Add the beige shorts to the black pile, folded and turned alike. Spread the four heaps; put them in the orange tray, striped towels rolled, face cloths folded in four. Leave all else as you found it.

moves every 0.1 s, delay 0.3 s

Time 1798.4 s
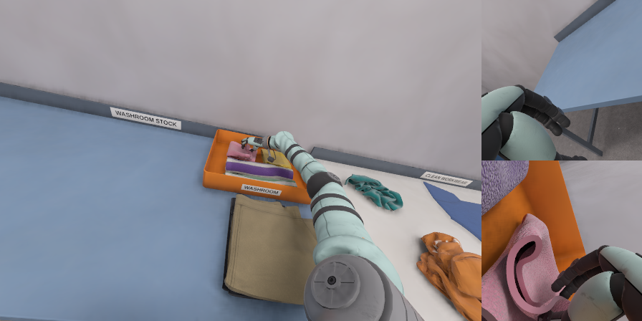C534 R528604427479584550408466519024t512521605i517557605m503558605e575569332 L366561219488598512569517429036t513485605i517437605m503437605e416527128 E454523

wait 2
Rt500506500i500496500m500495500
hold
Rt500506500i500496500m500495500
Rt501505500i500496500m500494500
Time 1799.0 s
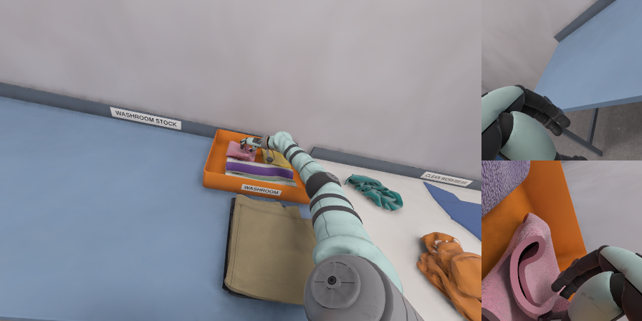C534 R527604427479584549408466519024t512521605i517557605m503558605e574569332 L366561219488598512569517429036t513485605i517437605m503437605e416527128 E454523

Rt500505500i500496500m500495500
Ri500496500
Rt500501499i500499500m500499499
Rt502514495i500492497m500495498
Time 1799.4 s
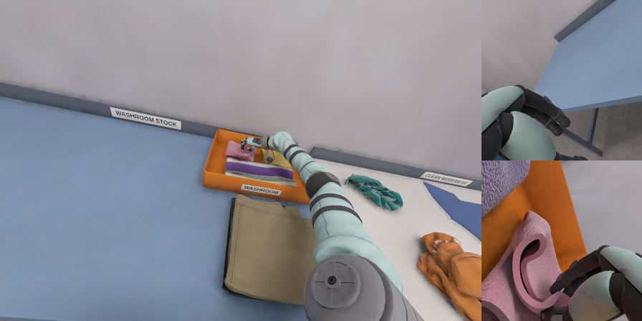C534 R527604427479584549408466519013t512527605i517553605m503552605e574569332 L366561219488598512569517429036t513485605i517437605m503437605e416527128 E454523

Rt503524489i499485494m501491496
Rt503524489i499485493m501491496
Rt502520491i499487495
Rt502517493i500489496m500495498
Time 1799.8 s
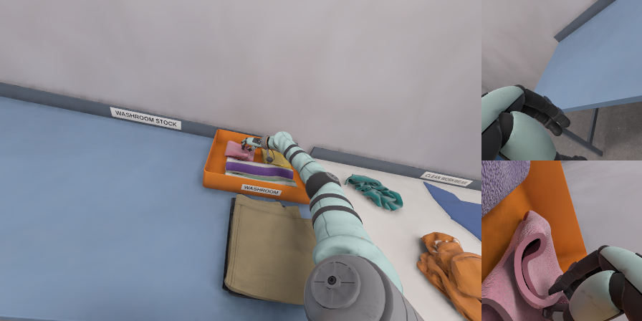C534 R527604427479584549408466519005t513531604i517549605m503548605e574569332 L366561219488598512569517429036t513485605i517437605m503437605e416527128 E454523

Rt502515494i501491497
Rt502512495i501492497m500496498
Rt501510497i501493498m500496499
Rt501507497i500495498m500497499
Rt500505498i500497499m500498499
Rt500503499m500498499
Rt500502500i500498500m500499500
hold
Ri500498500
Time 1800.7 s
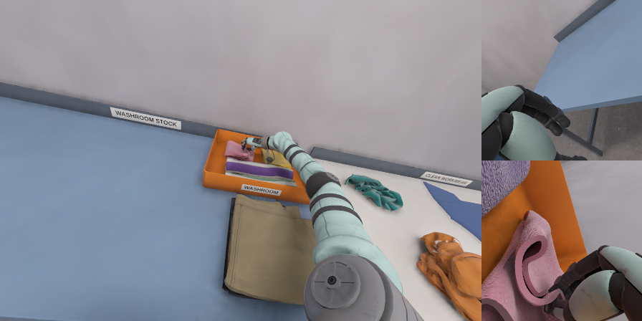C534 R527604427479584550408466519000t513534604i518548605m503545605e574569332 L366561219488598512569517429036t513485605i517437605m503437605e416527128 E454523

Rt500502500
Rt500501500
R500496498i500499500
R499494498500500499500
R498492499
R498491499501500498500
R498491499501500498500
R498491499501500498500
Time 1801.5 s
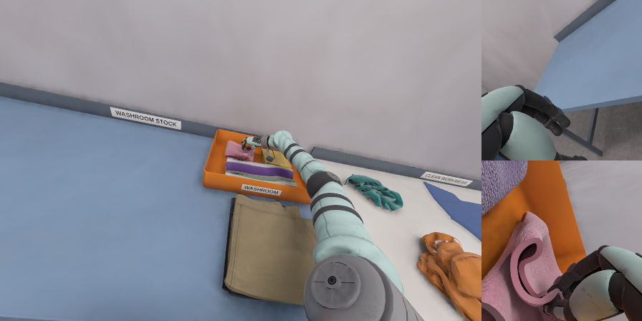C534 R527603427480585549407467519001t513533605i518548606m503545605e574569332 L366560219488598512569517429036t513485605i517437605m503437605e416527128 E454523

R498491499
R498491499500500498500
R497491499500500498500
R498491499501501498500
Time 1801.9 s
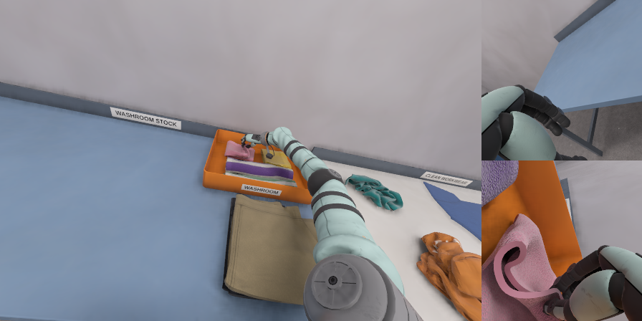C534 R526600427482585551407470518001t513533605i518548606m503545605e574567332 L366561219488598512569517429036t513485605i517437605m503437605e416527128 E454523

R499492498
hold
R500498499
hold
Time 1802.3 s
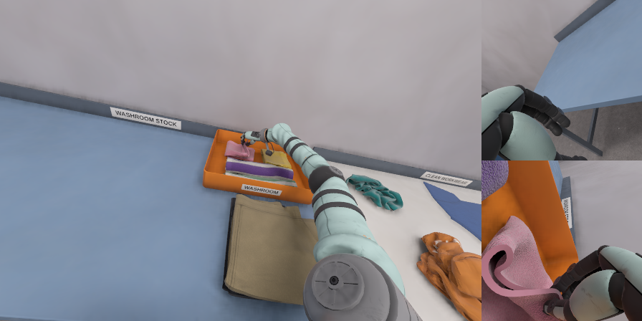C534 R525597427485585551406472519001t513533605i518548606m503545605e574564333 L366561219488598512569517429036t513485605i517437605m503437605e416527128 E454523

hold
hold
R498495498500500498500
R495492499501500497500
R494492499501500497500
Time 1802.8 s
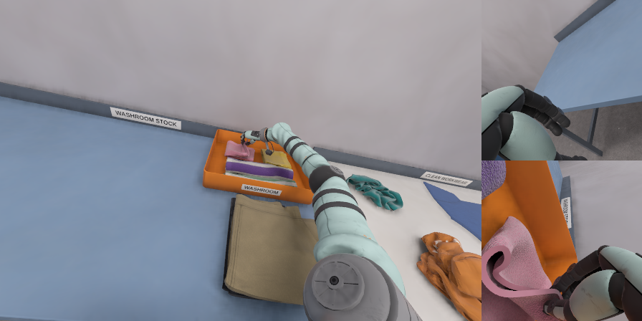C534 R525597427485585551406472519001t513533605i518548606m503545605e574564333 L366561219488598512569517429036t513485605i517437605m503437605e416527128 E454523

R495492499501499496500
R495491500501499496500
R494492500501500496500
R494492499501500496500
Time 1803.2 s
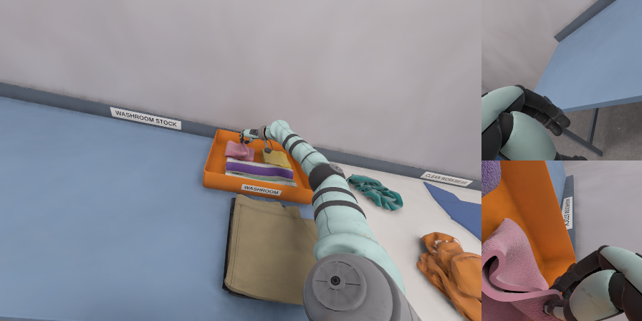C534 R523595427488585552405476519001t513533605i518548606m503545605e573562333 L366561219488598512569517429036t513485605i517437605m503437605e416527128 E454523

R495492499501500497500
R495492499501500497500
R494493499501500496500
R494493499501500496500
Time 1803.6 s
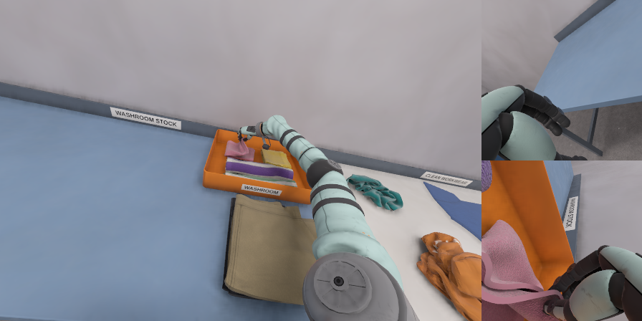C534 R521592428493585553403482518001t514533605i518548606m503545605e571560334 L366561219488598512569517429036t513485605i517437605m503437605e416527128 E454523

R494494499501499496500
R494494500501499497500
R494494500501500497500
R494494499501500496500
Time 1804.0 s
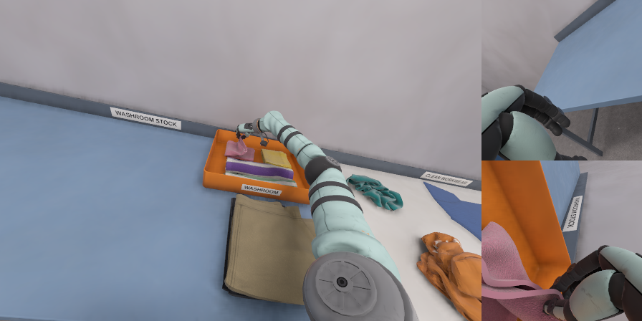C534 R518590428498584554402487518001t514533605i518548606m503545605e569558335 L366561219488598512569517429036t513485605i517437605m503437605e416527128 E454523

R495493499501500496500
R495493499501500496500
R495494499501500497500
R497496499
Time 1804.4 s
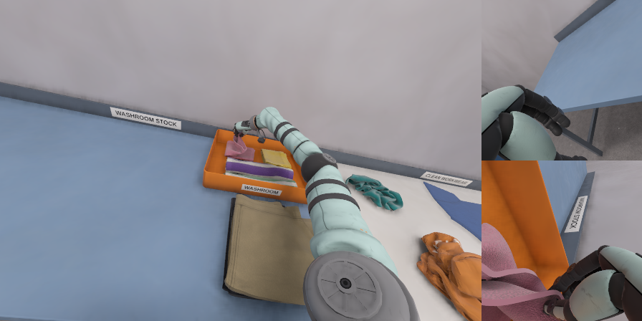C534 R515588428502583555402492517001t514533605i518548606m503545605e566557336 L366561219488598512569517429036t513485605i517437605m503437605e416527128 E454523

R499498499500500499500
hold
hold
hold
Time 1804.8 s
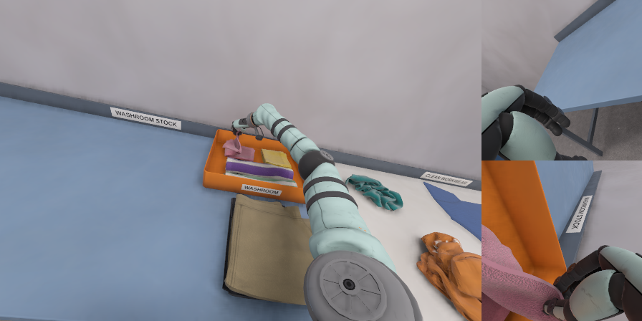C534 R513586429506583556401496516001t514533605i518548606m503545605e564556336 L366561219488598512569517429036t513485605i517437605m503437605e416527128 E454523

hold
hold
R504499499500500502500
R508501500501500503500
